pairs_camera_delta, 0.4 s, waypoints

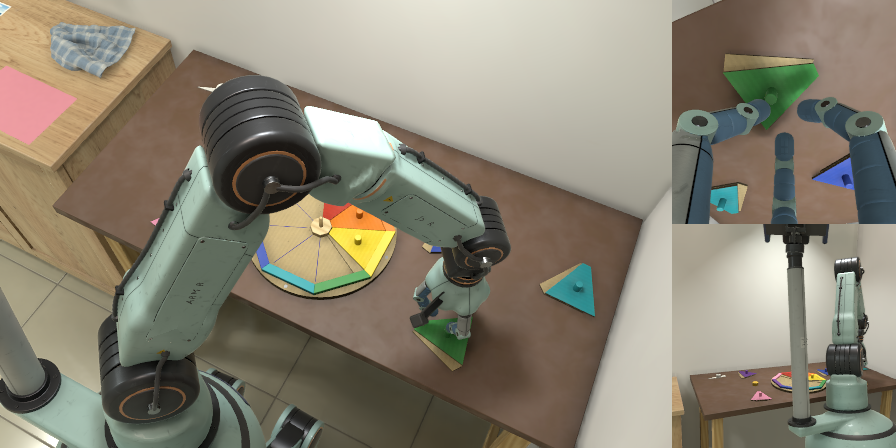R 181 145 1039, 0 53 85, -25 -82 51, 28, tips 0 -22 147, 19 11 147, -19 11 146. Base. Camera 1025, 0 -54 -84

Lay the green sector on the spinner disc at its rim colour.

position x=+9 y=+15 z=+6 rotation rx=-0.2 ry=-1.1 rz=-2.6 grip=-1 thumb thumb_x=+0 thumb_y=-1 thumb_z=+0 index index_x=+0 index_y=+0 index_z=+0 middle middle_x=+0 middle_y=+0 middle_z=+0 | base forward=+1 left=+0 turn_left=+0.0
